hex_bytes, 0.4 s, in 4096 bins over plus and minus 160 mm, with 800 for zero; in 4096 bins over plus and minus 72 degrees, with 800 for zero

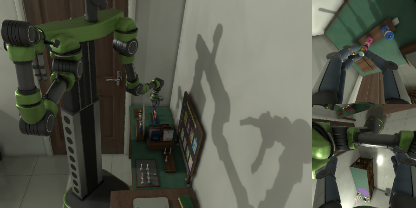R -393 462 909, 1 90 43, 8 42 -90, 126, tips 0 -75 146, 12 74 147, -12 74 147. L 112 1279 1839, 14 97 20, -56 25 -79, 9, tips 0 10 145, 12 -20 149, -12 -12 149. Base. Camera 2165, 5 56 82, 100 -9 0

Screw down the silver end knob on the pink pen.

7FC7FD800800800800000800800800800800800800800800800800800800800800DA180086D8018007CA7F6800782801800800800
